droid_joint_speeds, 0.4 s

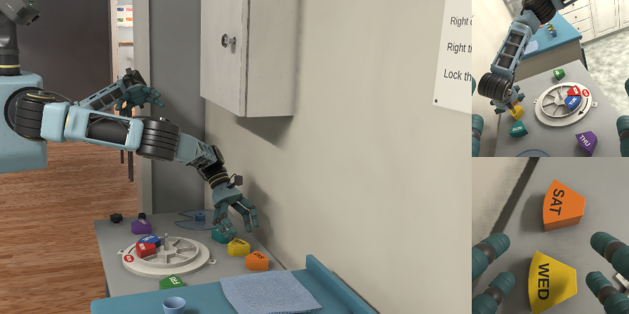R joints 80 33 -104 72 -126 93 38, 564 -344 926, 9 -65 -75, -99 -14 0, 62, tips 19 -39 131, 19 39 131, -19 38 131, -19 -39 131. L joints 48 37 -26 92 127 -90 12, 450 89 1209, -29 -93 -22, -88 35 -32, 112, tips 19 66 131, 19 -66 131, -19 -66 131, -19 66 131. Torso joints 770. Base. Camera -174 -1473 1490, 52 82 -26, 85 -53 3

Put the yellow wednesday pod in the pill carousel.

[-0.12, -0.08, -0.02, -0.16, -0.03, -0.11, 0.04, 0.43, 0.000, 0.000, 0.000, 0.000, 0.000, 0.000, 0.000, 0.000, 0.000, 0.000, 0.000, 0.000, 0.00, 0.00, 0.00, 0.00, 0.00, 0.00, 0.00, 0.00, 0.000, 0.000, 0.000, 0.000, 0.000, 0.000, 0.000, 0.000, 0.000, 0.000, 0.000, 0.000, 0.000, 0.000, 0.000, 0.000]
